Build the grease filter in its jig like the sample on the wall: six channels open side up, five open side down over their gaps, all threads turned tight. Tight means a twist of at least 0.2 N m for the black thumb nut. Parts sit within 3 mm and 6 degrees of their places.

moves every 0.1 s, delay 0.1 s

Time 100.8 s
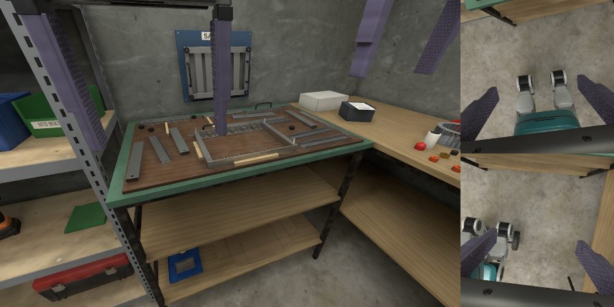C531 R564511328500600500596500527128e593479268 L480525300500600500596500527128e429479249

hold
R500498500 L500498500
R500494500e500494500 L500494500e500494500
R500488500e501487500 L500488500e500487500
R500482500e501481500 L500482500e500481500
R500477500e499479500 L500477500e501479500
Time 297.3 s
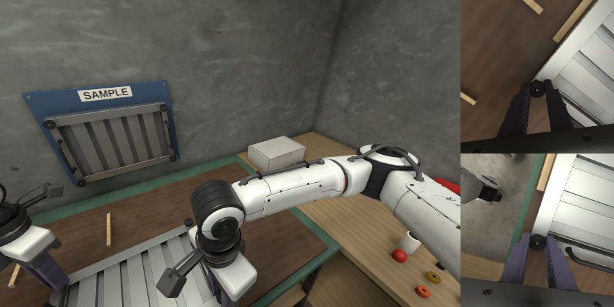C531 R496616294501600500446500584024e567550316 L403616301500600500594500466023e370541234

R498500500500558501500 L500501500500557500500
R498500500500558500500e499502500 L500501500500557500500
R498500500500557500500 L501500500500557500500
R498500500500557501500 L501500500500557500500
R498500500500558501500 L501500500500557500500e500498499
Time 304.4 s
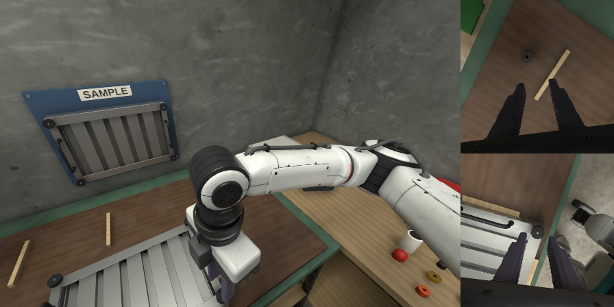C531 R495603293499600500562500421034e567548316 L357604311501600500520500598038e372536238

L485500504500459500500
L486500503500462500500
L490500502500472501500
L494500501500482501500
L496500500500491500500
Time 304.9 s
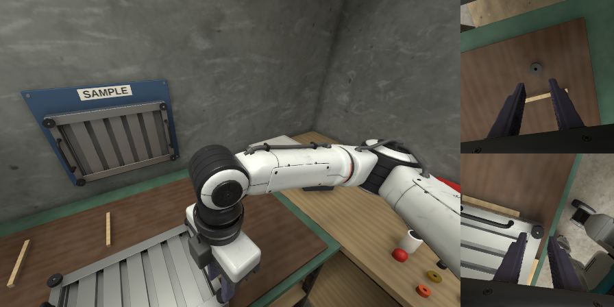C531 R495602293499600500562500421034e567548316 L351603312500600500459500591038e373535241

hold
hold
hold
L499509499
L498520498
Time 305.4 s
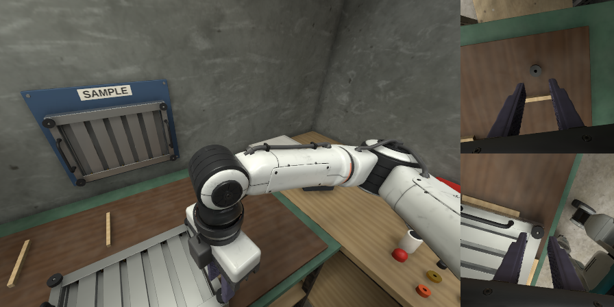C531 R495602293499600500562500421034e567548316 L350603312501600500451501587038e374536241

L496532497500500501500
L495538497e499511497
L497533497
L499523498
L500515500
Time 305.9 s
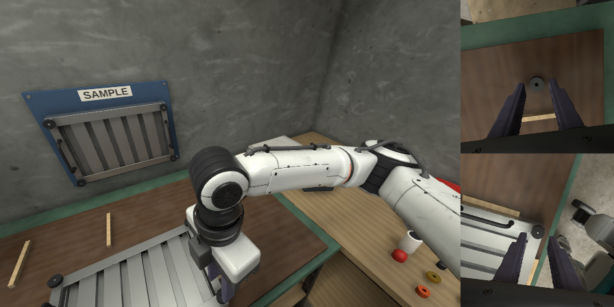C531 R495603293499600500562500421034e567548316 L348619311500600500451500587038e373542241

L500508500
L500503500
hold
L500500500501500500462
hold
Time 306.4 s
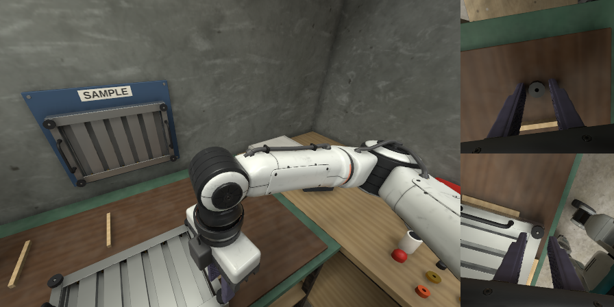C531 R495603293499600500562500421034e567548316 L348624311500600500451500587038e373544241

L500500500500500500500
hold
hold
hold
hold
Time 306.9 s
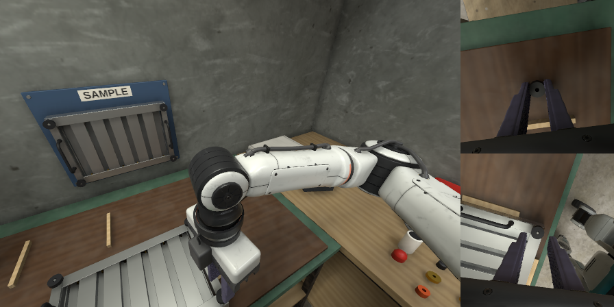C531 R495603293499600500562500421034e567548316 L348624311500600500452500587023e373544241

hold
R501500502500494500500 L500490500
R502500505500487500500 L500479500
R503500509500477500500 L502464499
R504500513500467500500 L507455497500502500500
R505500515500461500500 L521461493499507500500
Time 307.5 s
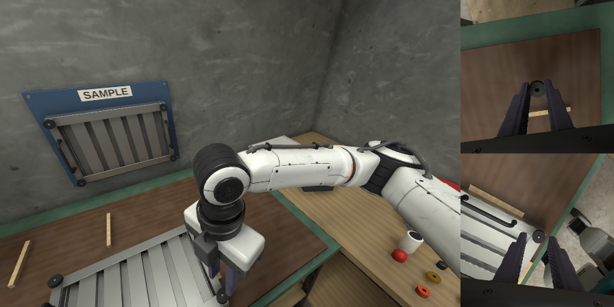C531 R496603296499600499580500440034e568548316 L349612311499600501452499588023e372540239

R505500515500458500500 L537475488499511500500e493487479
R505500516501457500500 L549488483499514500500e492492475
R505499516501458500500 L558497479499517499500e493497477
R505499516500458500500 L561500478499518498500
R505500516500458499500 L562501478499518498500
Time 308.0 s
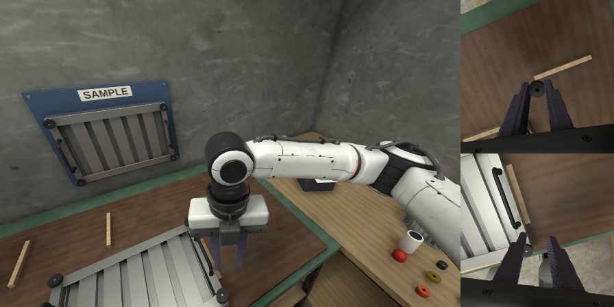C531 R499602306500600499597501523034e573548315 L376602301499600501479499598023e368535226

R505501516501457500500 L562501479499518499500
R505500515501457500500 L562501479499518499500
R505500515500458500500 L563501479499518499500e501497505
R505500516500458500500 L562501479499518499500e503495511
R505501516501457500500 L560501480499518499500e505495517
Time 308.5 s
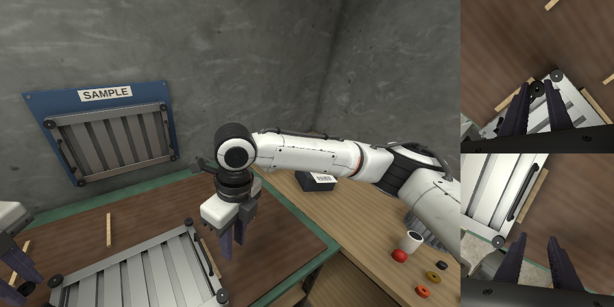C531 R502603314500600499551501586034e576548314 L409603289498600501512500599023e368534227

R505500516501457500500 L556501481499516498500e507496520
R505499516500458500500 L543501485499512498500
R505500516500458500500 L528501491499508499500
R504500516500458500500e504497499 L514501496
R504500515500457500500e504496499
